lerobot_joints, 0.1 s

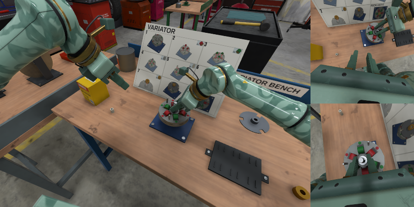R joints 73 22 -74 90 -124 76 -32, 506 27 117, 14 53 -83, 96 -27 -1, 26. L joints 74 57 -47 129 119 -110 -118, 423 195 268, 39 -32 -86, -64 -77 -1, 27. Torso joints 415. Base. Camera 120 19 519, 68 16 -72, 23 -97 0
{"right_j1.pos": 73.5, "right_j2.pos": 21.8, "right_j3.pos": -74.5, "right_j4.pos": 90.1, "right_j5.pos": -123.7, "right_j6.pos": 76.1, "right_j7.pos": -32.2, "right_grip.pos": 24, "left_j1.pos": 74.1, "left_j2.pos": 57.0, "left_j3.pos": -47.4, "left_j4.pos": 129.3, "left_j5.pos": 118.5, "left_j6.pos": -109.6, "left_j7.pos": -117.9, "left_grip.pos": 24, "t1.pos": 415.3, "forward.pos": 0.0, "left.pos": 0.0, "turn_left.pos": 0.0}

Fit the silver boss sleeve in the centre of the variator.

{"right_j1.pos": 73.2, "right_j2.pos": 21.8, "right_j3.pos": -74.6, "right_j4.pos": 89.9, "right_j5.pos": -123.9, "right_j6.pos": 75.8, "right_j7.pos": -32.2, "right_grip.pos": 20, "left_j1.pos": 74.1, "left_j2.pos": 56.9, "left_j3.pos": -47.5, "left_j4.pos": 129.2, "left_j5.pos": 118.5, "left_j6.pos": -109.7, "left_j7.pos": -117.8, "left_grip.pos": 24, "t1.pos": 415.3, "forward.pos": 0.0, "left.pos": 0.0, "turn_left.pos": 0.0}
